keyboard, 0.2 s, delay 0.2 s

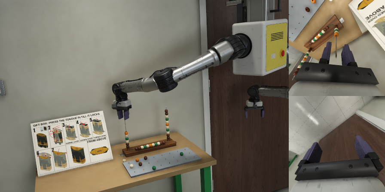R 692 653 1823, 0 100 0, -99 0 14, 94. L -169 504 1578, 0 100 0, -86 0 51, 31. Base. Camera 1503, -2 24 97, 100 9 0

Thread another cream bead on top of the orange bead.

L> d3 f1 s41 z3
